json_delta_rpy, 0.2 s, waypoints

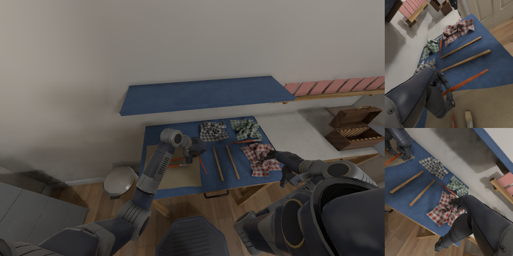R 277 -385 921, 0 0 -100, 100 0 0, 96, tips 15 -12 123, 21 106 124, 4 106 125, -13 107 122, -28 104 102. L 441 -91 833, 0 0 -100, -29 96 0, 0, tips 18 -35 106, 19 -56 108, 7 -45 65, -11 -42 57, -22 -41 52. Base. Head -9 49. Camera 110 -13 1442, 65 -10 -75, -15 -99 0

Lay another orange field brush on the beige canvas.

{"right": {"position": {"x": 0.0, "y": 0.1, "z": 0.1}, "rotation": {"roll": 0.0, "pitch": -0.1, "yaw": 0.0}}, "left": {"position": {"x": -4.2, "y": 12.2, "z": 1.4}, "rotation": {"roll": 0.0, "pitch": -0.4, "yaw": 6.5}, "thumb": {"thumb_x": 0.3, "thumb_y": -3.3, "thumb_z": -1.8}, "index": {"index_x": 0.2, "index_y": 2.8, "index_z": -1.7}, "middle": {"middle_x": 0.0, "middle_y": 0.5, "middle_z": 0.3}, "ring": {"ring_x": -0.2, "ring_y": -0.2, "ring_z": -0.3}, "little": {"little_x": 0.4, "little_y": 0.0, "little_z": -0.1}}, "head": {"pan": -0.1, "tilt": 0.0}}
